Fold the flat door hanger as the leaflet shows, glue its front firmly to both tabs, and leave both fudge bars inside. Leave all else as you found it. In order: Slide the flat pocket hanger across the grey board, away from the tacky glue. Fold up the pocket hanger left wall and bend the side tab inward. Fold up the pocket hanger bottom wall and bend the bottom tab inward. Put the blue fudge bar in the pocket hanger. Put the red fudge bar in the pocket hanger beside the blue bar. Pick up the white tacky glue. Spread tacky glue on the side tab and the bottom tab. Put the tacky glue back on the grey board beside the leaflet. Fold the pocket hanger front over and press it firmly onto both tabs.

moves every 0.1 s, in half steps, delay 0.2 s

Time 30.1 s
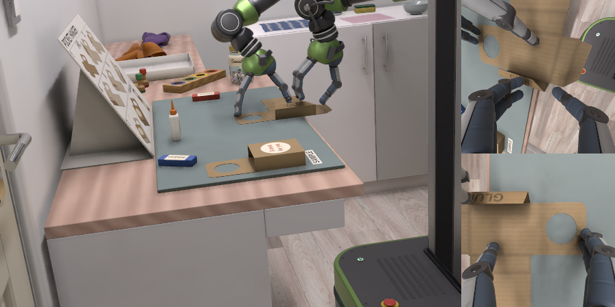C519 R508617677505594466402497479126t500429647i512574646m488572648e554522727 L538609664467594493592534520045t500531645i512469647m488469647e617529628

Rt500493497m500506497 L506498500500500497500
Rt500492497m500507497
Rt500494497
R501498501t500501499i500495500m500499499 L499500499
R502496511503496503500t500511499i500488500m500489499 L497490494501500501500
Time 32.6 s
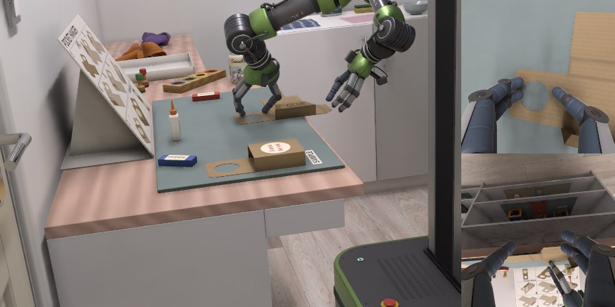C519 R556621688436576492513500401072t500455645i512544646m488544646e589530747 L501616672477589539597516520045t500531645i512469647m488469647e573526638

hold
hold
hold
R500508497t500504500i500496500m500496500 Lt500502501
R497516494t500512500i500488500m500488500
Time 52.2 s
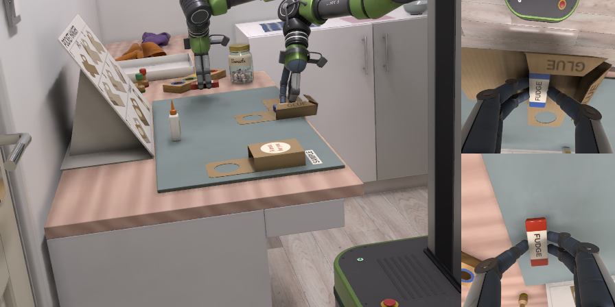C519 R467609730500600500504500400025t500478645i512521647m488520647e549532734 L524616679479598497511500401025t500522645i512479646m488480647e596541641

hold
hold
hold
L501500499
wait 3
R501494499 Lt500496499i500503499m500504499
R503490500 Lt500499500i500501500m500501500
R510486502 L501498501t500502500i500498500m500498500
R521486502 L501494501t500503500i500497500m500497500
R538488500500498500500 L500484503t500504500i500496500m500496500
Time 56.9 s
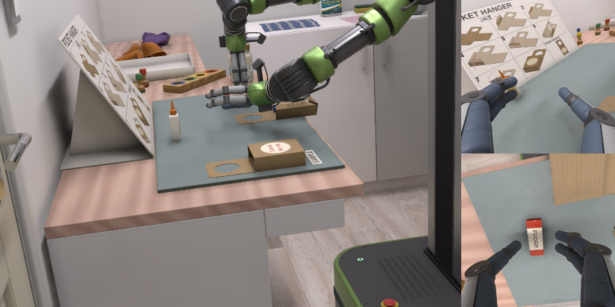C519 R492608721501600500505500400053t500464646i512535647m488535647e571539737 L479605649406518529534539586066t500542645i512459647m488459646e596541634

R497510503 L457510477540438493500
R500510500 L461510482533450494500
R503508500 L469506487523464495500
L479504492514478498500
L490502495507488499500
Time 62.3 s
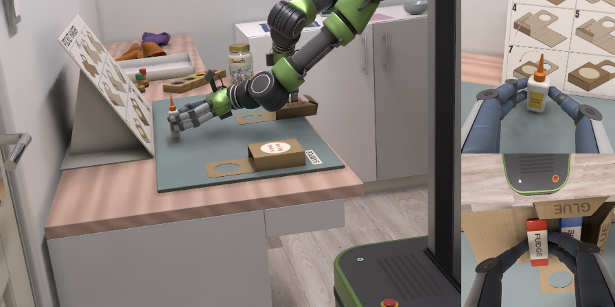C519 R523616682500600500515500401025t500479645i512521646m488520647e578540731 L453609637405524482481500598028t500522645i512479647m488477647e573537634

hold
hold
Li500507498
hold
hold
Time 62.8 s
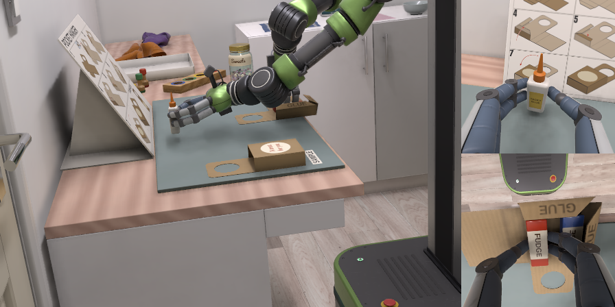C519 R523617679500600500515500401025t500479645i512521646m488520647e576539728 L453607637405524482481500598026t500521645i512479647m488478647e576538634

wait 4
Rt500504499i500497499m500496499 L503492503
Rt500499500i500499500m500499500 L506486500503498497500
R501498501t500498500i500502500m500502500 L516482499506498489500
R501494504t500498500i500503500m500503500 L528478495512496478500
R501488504t500497500i500504500m500504500 L543478496518494467500
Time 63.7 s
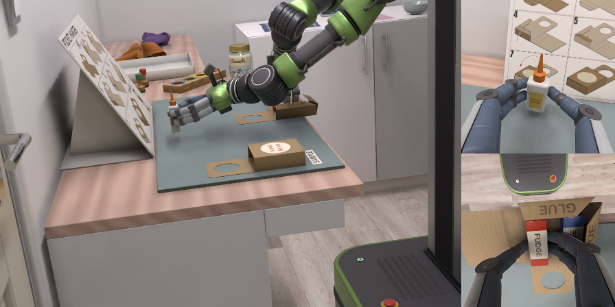C519 R523617679500600500515500401027t500477646i512521646m488521647e576539728 L454606637405526481481499598026t500521645i512479647m488478647e577538634

R503482506t500492500i500508500m500508500 L551478496521492458500
R500478506497502503500 L557480499523490454500
R493474507493508501500i500505500 L561484504526488449500
R487472507487514501500 L563488507529488443500
R476474506480526499500 L569488513534486436500
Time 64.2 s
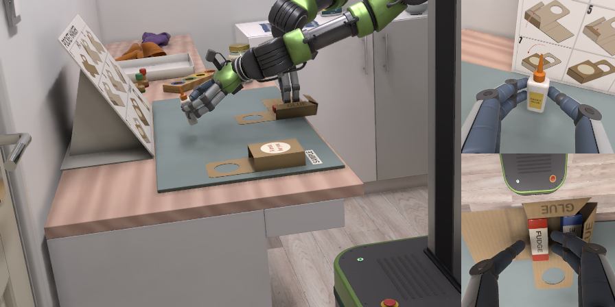C519 R523614680500600499515499401042t500470646i512529647m488529647e577539729 L464602637417553483475492596026t500521645i512479647m488478647e593541634

R464478506472542499500 L576488520535484429500
R449484507468558497500 L582488527538482424500
R436488505465570494500 L584490532540484422500
R429490503468578489500 L581490534540484422500
R426492503469582485500 L581490537540484422500
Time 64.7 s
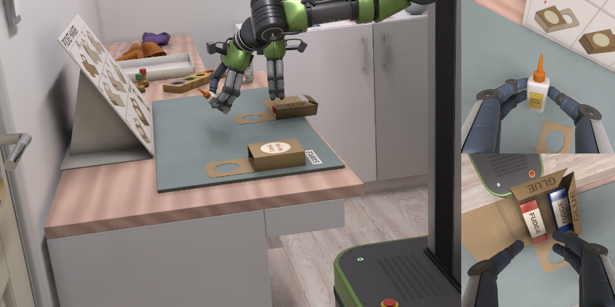C519 R516609680498598481486481403045t500469646i512530647m488530647e577540733 L480600641456590495458484589026t500521645i512479647m488478647e598541635

R426492503473584479500 L579490538541484421500
R426492503475584476500 L582492541541486421500
R426492500480584472500 L580494546541486421500
R428492501481582468500 L580494548541486421500
R433492502483576470500 L579496555540486422500
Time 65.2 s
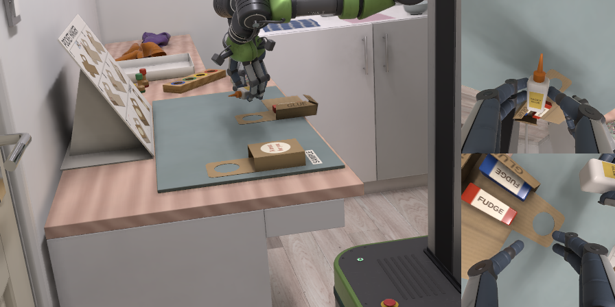C519 R499607680492592463428469438045t500469646i512530647m488530647e567538732 L499599649512597523439489578026t500521645i512479647m488478647e590541634

R442492502485568473500 L577496562540486425500
R455494501489554480500 L568500565537486433500
R469496502492538488500 L559504560531488442500
R484496501495522494500 L542508548521492458500
L527510532514494474500
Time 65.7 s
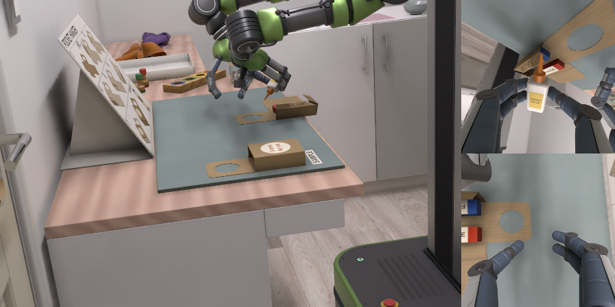C519 R485606680490590457402483486045t500469646i512530647m488530647e553533731 L517598663555565552429505570026t500521645i512479647m488478647e583539633

L516508518508496488500
L507504507
Lt500493498m500507498
hold
hold
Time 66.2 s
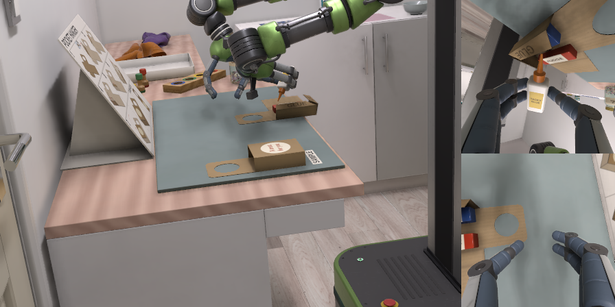C519 R483606680489589456401484493045t500469646i512530647m488530647e551533731 L522599669563551559428511568026t500521645i512479647m488478647e580539633

R502510493 L503504503
R503520486 L504510504
R504532480 L507518507
R505540479 L510522510
R504542480 L518518511
R503538486 L526512511
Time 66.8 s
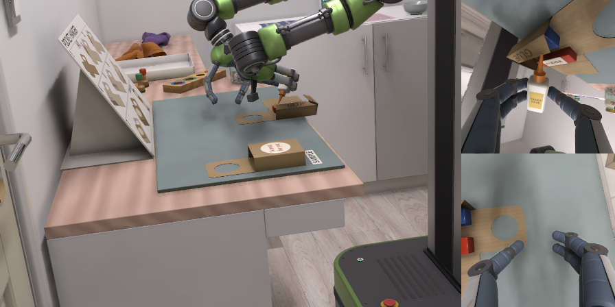C519 R483610678489589456401484493045t500469646i512530647m488530647e550532730 L522602669563551559428511568026t500522645i512479647m488478646e580539633

R503526492 L535506508
R503514497 L541502509
L542500507
L544500509
L542500507501500499500
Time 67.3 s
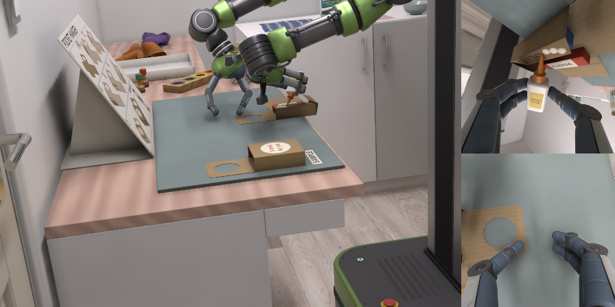C519 R484616675489589456401484493044t500469645i512530647m488530647e546529728 L529604672563551559427511568026t500522645i512479646m488478646e585540634

Rt500498501 L539500507
L539498507
L539494507
Rt500498501 L538486506
L532482505
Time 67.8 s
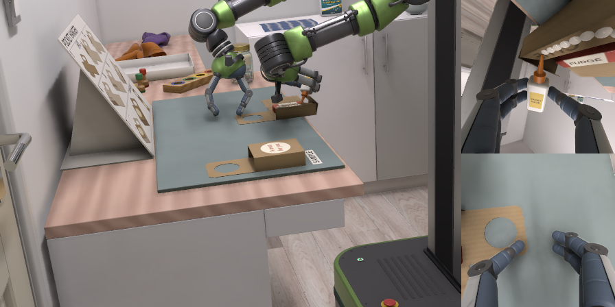C519 R484616675489589456401485493044t500469645i512530647m488530647e546529728 L537604673563551559427511568026t500522645i512479646m488478646e594541634

Rt500497501 L528484512
L522492521
L513504523
L503512521
L496514523
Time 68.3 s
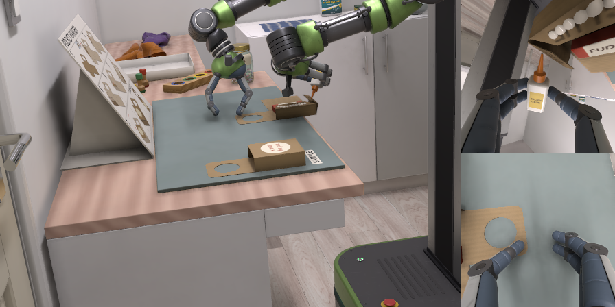C519 R484616675489589456401485493044t500469645i512530647m488530647e546529727 L544601676563551559428511568026t500522645i512479646m488478646e602541635

Rt500496501 L492510527
L493506534
L493502539
L494500541
L494498541
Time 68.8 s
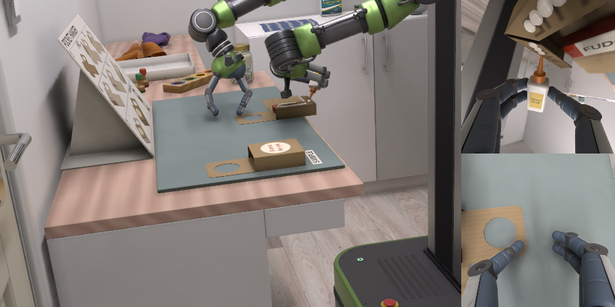C519 R483616675489589456401485493044t500469645i512530647m488530647e546529727 L543604682563551559428511568026t500522645i512479646m488478646e601541635

L493498539
L494496538
L496486528
L501476518
L501472507
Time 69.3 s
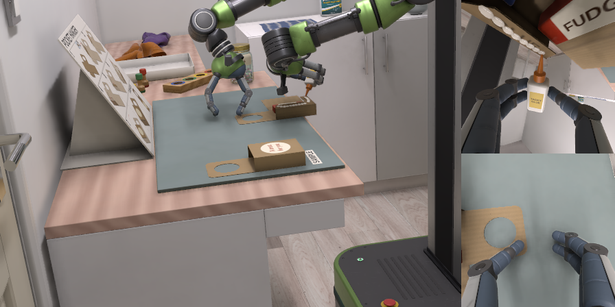C519 R483616675489589456401485493044t500469646i512530647m488530647e546529727 L541603691563551559428511568026t500522645i512479646m488478646e598541636

L503476503
Rt500496501 L503484500
hold
hold
hold
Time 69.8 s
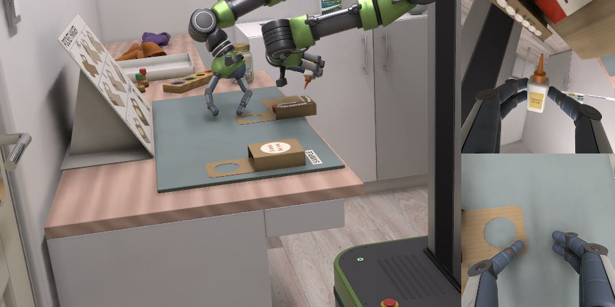C519 R483616675489589456401485493044t500469646i512530647m488530647e546529727 L541599692563551559427511568026t500522645i512479646m488478646e600541635

hold
hold
hold
Rt500496500 L500500500
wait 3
Rt500496501 L500494497499500501500
L497490494497502503500
R504500502 L488486481494502511500
R504498502 L474486466489504521500
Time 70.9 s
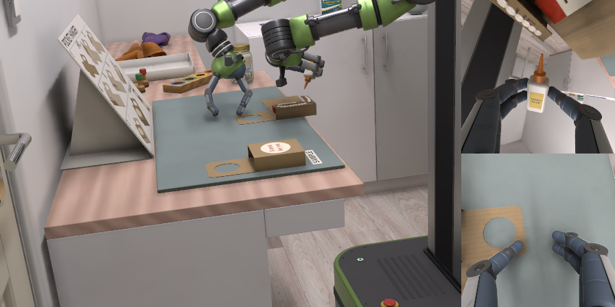C519 R483616675489589456401485493045t500468645i512530647m488530647e546529727 L541599692563551559428511568026t500522645i512479646m488478646e600541635

R504494502 L455488446483508535500
R503492500t500497501 L438494430476510547500
R503490500t500500501 L421500418468512560500
R501488501t500503500 L411504416463514569500
R501488504 L404506417460516575500
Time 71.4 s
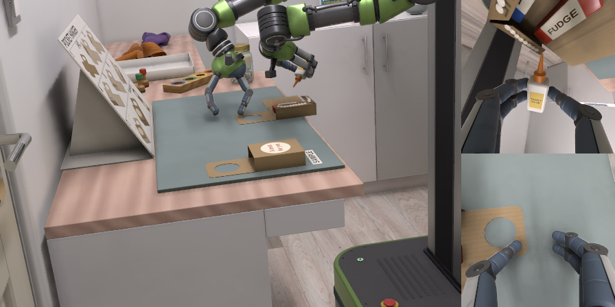C519 R484616675489589456401484493048t500465646i512530647m488530647e547530728 L533597683554567551429504570026t500522645i512479646m488478646e600541635

R502488509t500503499 L400510421459516579500
R501486513 L397512424457516580500
R499486517 L395514428457516580500
R499488520 L392514431457516580500
R501488521 L391516432456516582500
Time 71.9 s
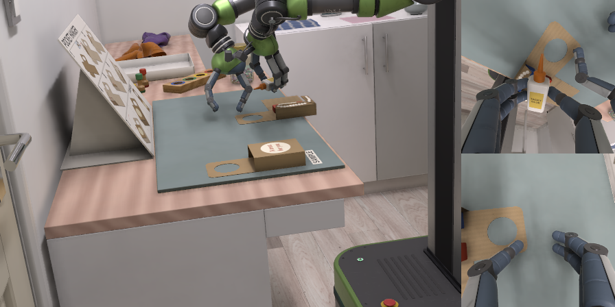C519 R483613676489589456401484493045t500468646i512530647m488530647e548531729 L510599664510597522440488579026t500522645i512479646m488478646e602541635

R499488523500502500500 L392518434457516583500
R498488524 L393518438457516583500
R499490523 L403518445462514576500
R499490520 L413516453465512568500
R499490517 L421516462469510561500t500493499m500508498
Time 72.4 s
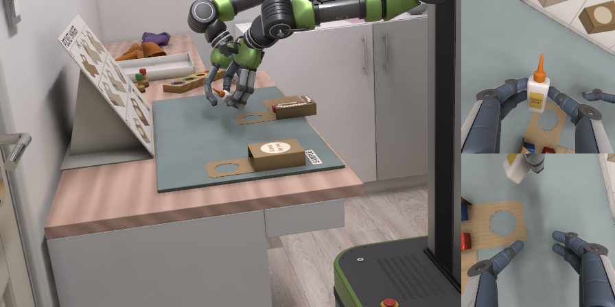C519 R483611681488589456401484494045t500468645i512530647m488530647e550532731 L484603648451587494460484590026t500522645i512479646m488478646e604541635

R499490517 L426516470471510554500
R501492516 L433518478473508550500
R501492516 L436516481476508547500
R499490517 L440520485476508544500
R499488520 L442522488479508542500
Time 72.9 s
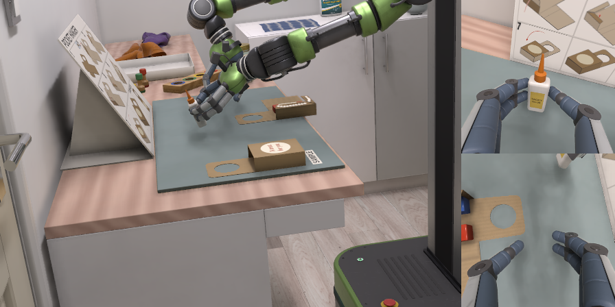C519 R482609685488589456401484494045t500468645i512530647m488530647e551533733 L465606640417553483475491596026t500522646i512480646m488479646e594541635

R499490520 L458522493483506532500
R498490518 L476518495489502518500
R499492514 L493514498494500508500
R502494509 L500510500
R504496504
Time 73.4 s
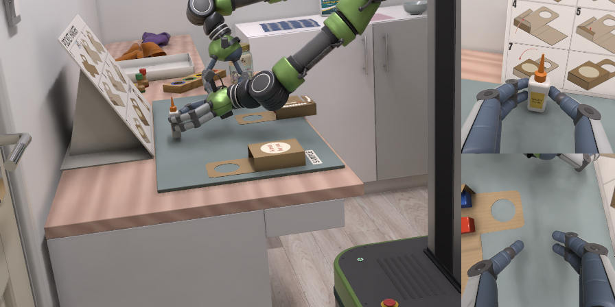C519 R482607689488589456401484494045t500468645i512530647m488530647e552533734 L453610637405525482481499598026t500522646i512480646m488479646e573537634

hold
R501498501
hold
hold
R508500503500504497500 Lt500496499i500503499m500503499
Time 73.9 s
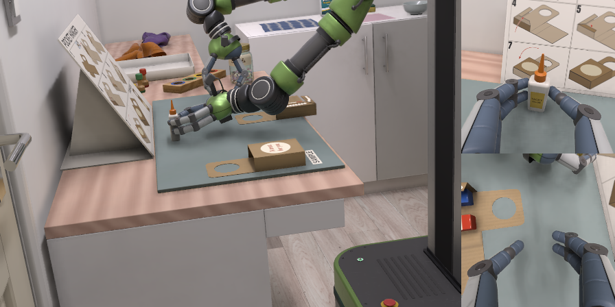C519 R482606690488589456401484494045t500468645i512530647m488530647e552533735 L453612637405524481481500598026t500522646i512480646m488479646e569535633

R514500506500510494500 Lt500501500i500501500m500501500
R526500514498518489500 Lt500502500i500498500m500498500
R536502518498526483500 L504498502t500503500i500497500m500497500
R547502522497534479500 L507496502t500503500i500496500m500496500
R554504526495538474500 L510494502t500507500i500492500m500492500
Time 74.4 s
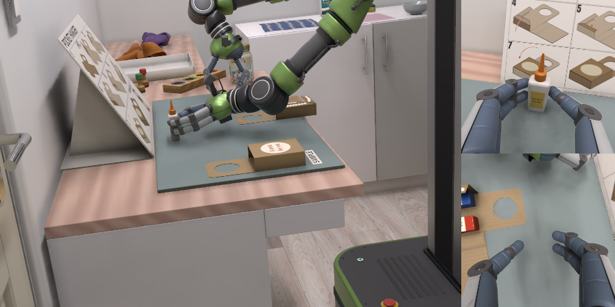C519 R484606691489589457401487499045t500468645i512530647m488530647e554534736 L453612637405524481481500598028t500524646i512479647m488478647e569535633

R558504528495542472500 L518490502
R560504529495542472500 L527486505t500505499
R560504529495544472500 L539482510499502499500
R560504529495542472500 L548480513497508497500
R560504529495542472500 L550482516493518493500i500499500
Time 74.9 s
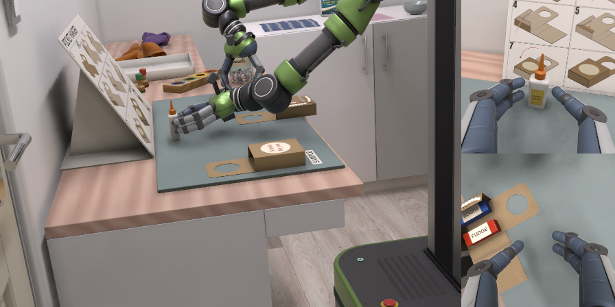C519 R495607696494590457404507528045t500468645i512530647m488530647e565538740 L455611638405524481481500598044t500531646i512471647m488470647e575537634

R558504528498542472500 L550486519488530487500
R558506528498544472500 L546494523478544479500
R558506528495544472500 L543500526471556472500
R560506529495544472500 L540506528466564466500
R560504529495542472500 L538510530465568462500
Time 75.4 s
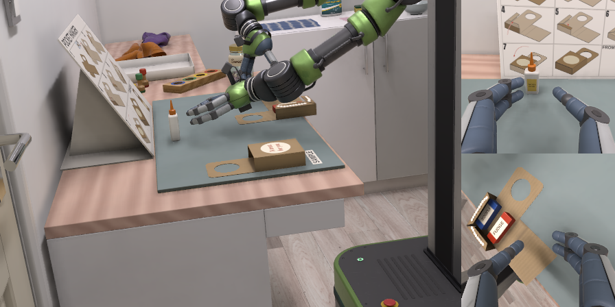C519 R508608703499590456423527557045t500468645i512530647m488530647e578541744 L466608642405531495498508600046t500532645i512470647m488470647e591541634

R560506529495542472500 L538510530463570460500
R558506528495542472500 L537510531465572462500
R558506528497542473500 L537508531465572462500
R558506528497542473500 L536508533465572462500
R553506525497538476500 L535506535466572460500
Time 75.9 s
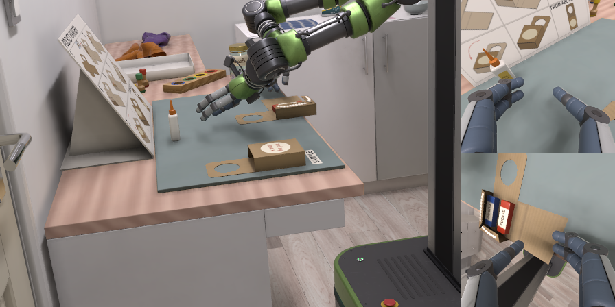C519 R521610709503588452454544577045t500468645i512530647m488530647e593541744 L475610650424558529551526582046t500532645i512470647m488469647e587540633

R543508520498532480500 L533506535468568462500
R529512514498522486500 L527508535472560466500
R519514509499512490500 L522514529476550474500
R511514506 L516516520484536482500
R506514503501502499500 L512516513490522490500
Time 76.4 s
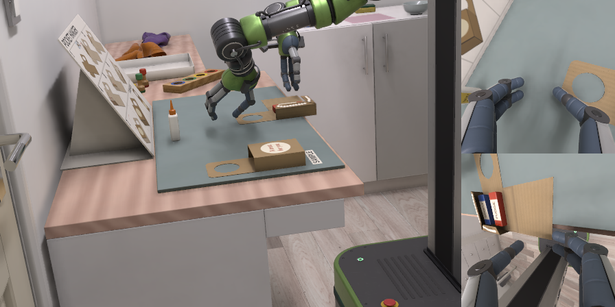C519 R532612714505586449484551584045t500468645i512530647m488530647e604540742 L483613657463584540590522538046t500532645i512470647m488469647e570536633

R503510500 L507514507
R501506499 L506510503
hold
L500504500500500500500t500500501
R500500500 L500504500
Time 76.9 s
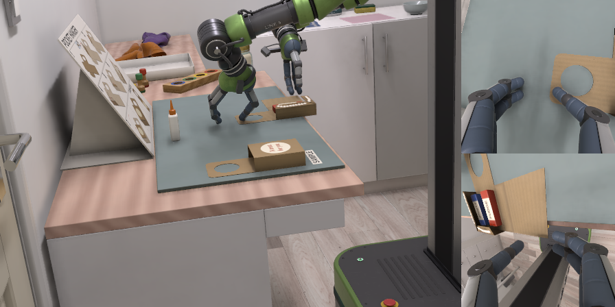C519 R533614715506586449488552585045t500468645i512530647m488530647e604540741 L486616660477589539597516520045t500532645i512470647m488469647e562532635

hold
hold
R501508499497500500500 L501506501
R501518499494500500500 L501508501t500501501
R502528493492500500500
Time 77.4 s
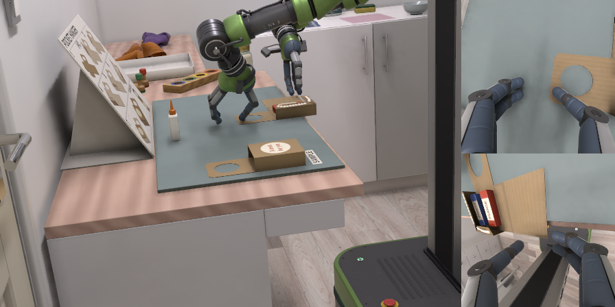C519 R533615715506586449487552585045t500468645i512530647m488530647e604540741 L486616660478589539597515520045t500531645i512470647m488469647e561532635

R502530485492500500500
R504520472493500498500
R501502463
R500476462501500499500
R496454463507500499500
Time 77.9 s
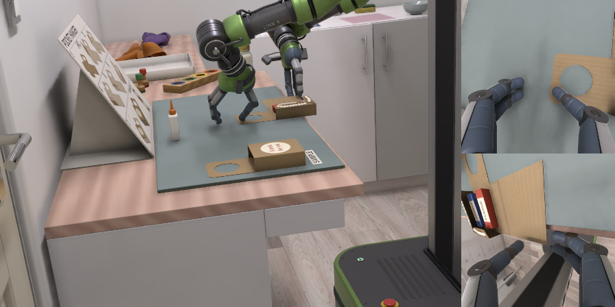C519 R533620712506583444488556582045t500468645i512530647m488530647e600541742 L486616660478589539597515520045t500531645i512470647m488469647e561532635

R489438467517500498500 Lt500502501
R483432467526500495500
R479430462534498496500
R476434454540498496500
R481442444543498499500
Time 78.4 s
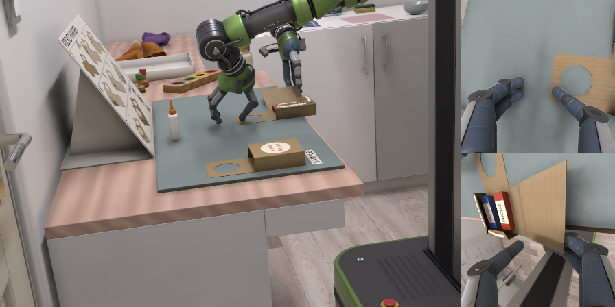C519 R531611705508587452489549587045t500468645i512531647m488530647e605540744 L486616660478589539597515520045t500531645i512470647m488469647e561532635

R486448434542498502500
R493456428538500506500
R499464422535500508500
R505472420529500514500
R509480418523500516500
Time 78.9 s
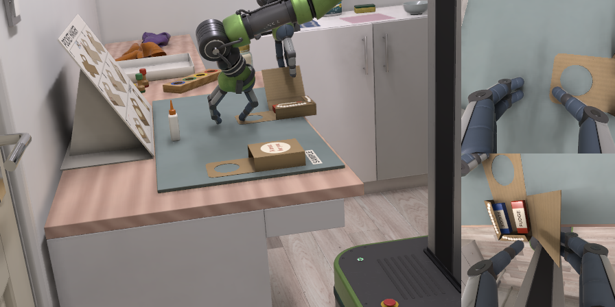C519 R527598693509598482487519597045t500468645i512531647m488531647e601541749 L485616660478589539597515520045t500531646i512470647m488469647e561532635

R510490420515500516500 Lt500502501
R510502420508500512500
R510516423
R510528428500500503500
R508540435 Lt500503500
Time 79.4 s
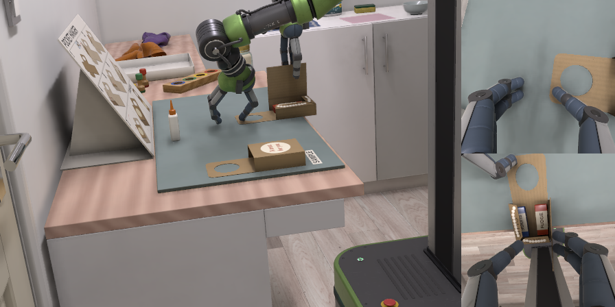C519 R528595675498600500487500599045t500468645i512531647m488531647e593541748 L485616660478589539597515520045t500531646i512470647m488469647e561532635

R508550444499500499500
R507556455499500496500
R505552468500500494500 L503508500
R505540479 Lt500502501
R502526487
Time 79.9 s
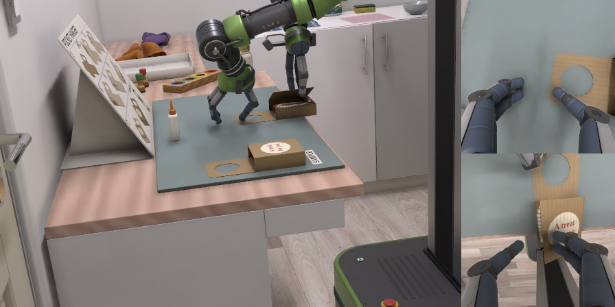C519 R530604661498600500487500599045t500468645i512531647m488531647e586541742 L485616660478589539597515520045t500532645i512470647m488469647e561532635

hold
R501504499
Lt500502502
hold
hold
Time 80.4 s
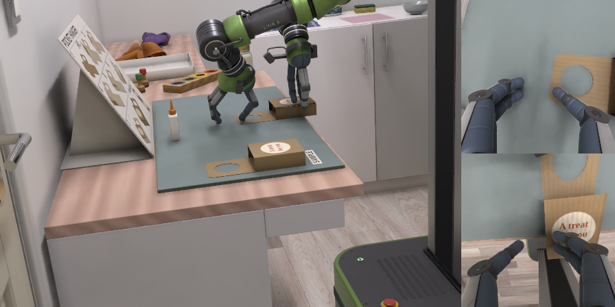C519 R530609658500600501487499599045t500468645i512531647m488531647e584541739 L485616660478589539597515520045t500531645i512470647m488469647e561532635

hold
R501504501
hold
R500506503m500499500
R500506503 Lt500503500
R498506504
R498506504
R496506504
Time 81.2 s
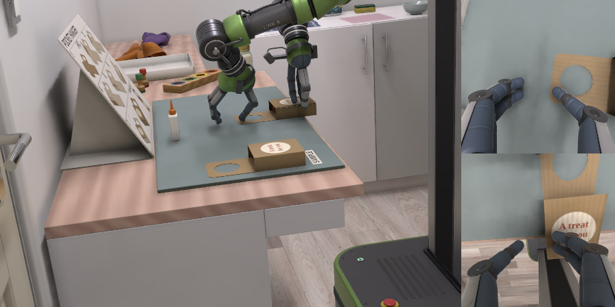C519 R530610658500600501487499599044t500468645i512530646m488530646e584541739 L485616660478589539597515520045t500531646i512470647m488469647e561532635

R491506502
R490506501
R489506500i500502501m500502501 Lt500503501
R487504498
R486504499
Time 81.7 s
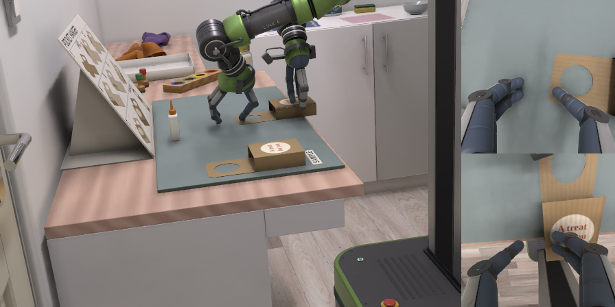C519 R529610659500600501487499599044t500468645i512529646m488529646e584541739 L485616660478589539597515520045t500531645i512470647m488469647e561532635

R486506499i500502501m500502501
R486506499m500502501
R489506500i500502501
R490506501m500502501
R496506501m500502501
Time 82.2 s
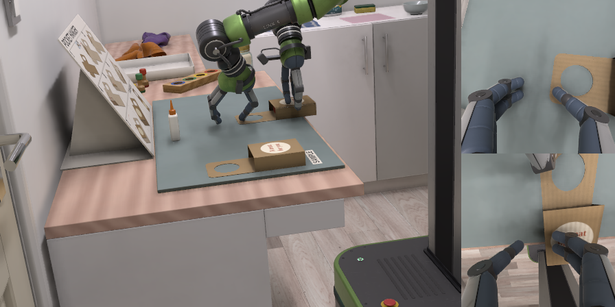C519 R526610658500600501487499599044t500468645i512530646m488530646e582541737 L485616660478589539597515520045t500532645i512470647m488469647e561532635

R503506503
R510506502m500502501
R514506503
R518506505
R518508505
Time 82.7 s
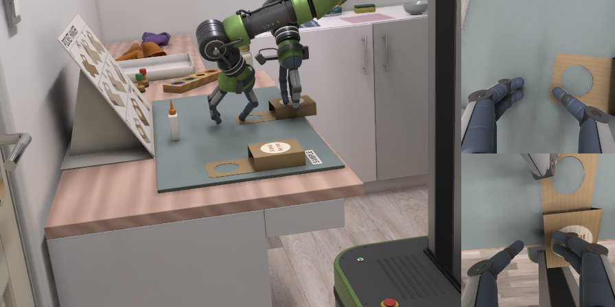C519 R525610658500600501487499599045t500468645i512531647m488530647e582541737 L485616660478589539597515520045t500532645i512470647m488469647e561532635

R518508505 Lt500503502
R520508504
R521508505
R520508504 Lt500503501
R518508505i500500501
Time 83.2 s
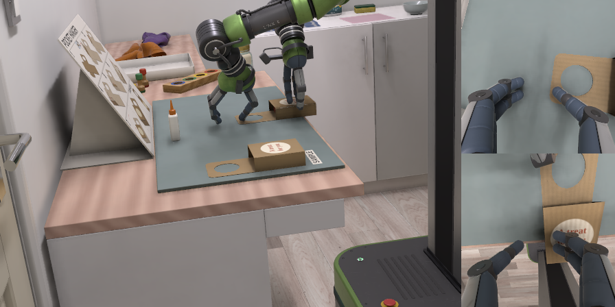C519 R528610658499600501486499599045t500468645i512531647m488531647e583541738 L485616660478589539597515520045t500532646i512470647m488469647e561532635

R518508505m500501500
R518506505
R518508505
R518508505 Lt500503500
R518508505i500500501
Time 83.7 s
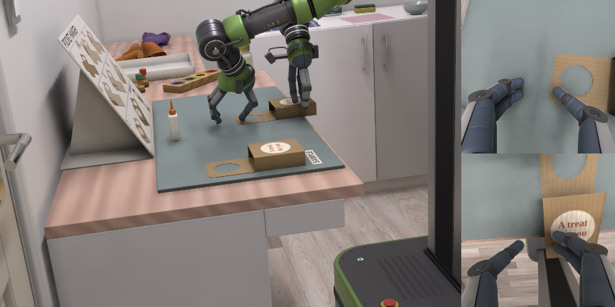C519 R531610659499600501486499599045t500468645i512531647m488531647e585541740 L485616660478589539597515520045t500532646i512470647m488469647e561532635

R517506503i500500501
R514508503i500501500
R511508503i500501500m500499500
Ri500501500
Ri500500501
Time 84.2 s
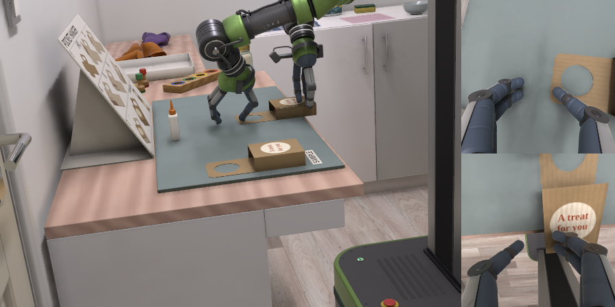C519 R534610659499600501486499599045t500468645i512531647m488532647e586541742 L485616660478589539597515520045t500532645i512470647m488469647e561532635

Ri500500501
R503506503
Rm500500501
R503502503 Lt500503501
R503496506i500501500
R505494517
R505492528
R506496536497500500500
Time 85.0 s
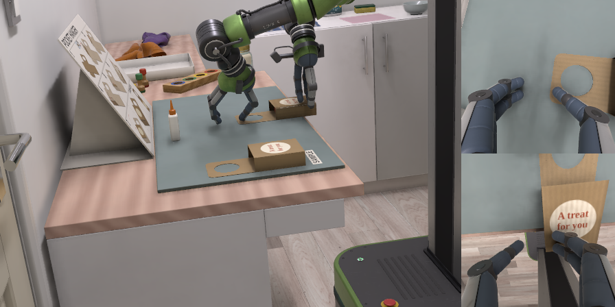C519 R535610659500600501486499599045t500468645i512530647m488530647e587541742 L485616660478589539597515520045t500532645i512470647m488469647e561532635

R506502536m500500499
R505508526i500499500
R502510511
R501508504
hold
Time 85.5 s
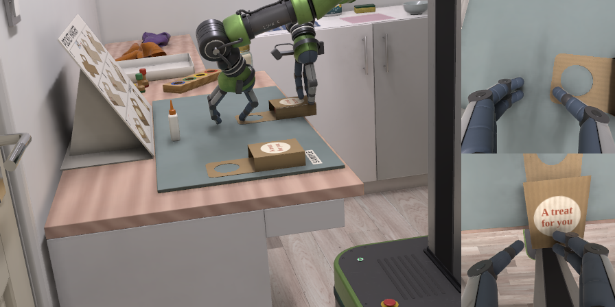C519 R536609666500600499486501599045t500468645i512531647m488530647e591541747 L485616660478589539597515520045t500532645i512470647m488469647e561532635

hold
Lt500502502
Rm500501501
Ri500501501
R501506499 Lt500503501
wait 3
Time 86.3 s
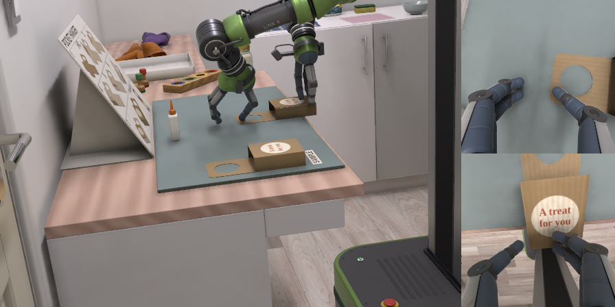C519 R536610666500600500487500599045t500468645i512530646m488530646e591541747 L485616660478589539597515520045t500531646i512470647m488469647e561532635

Rm500501501 Lt500503500
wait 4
Lt500503501
R501506501
hold
hold
hold
R501508501
hold
R501506501
hold
hold
hold
R501508501
hold
R501506501
hold
hold
Rm500502501
hold
hold
R501502501 L503502500
R507496505500502500500 L503494500
R521494516500514500500 L503482497500500506500t500503501
R537494528500524500500m500502500 L504466496501500510500
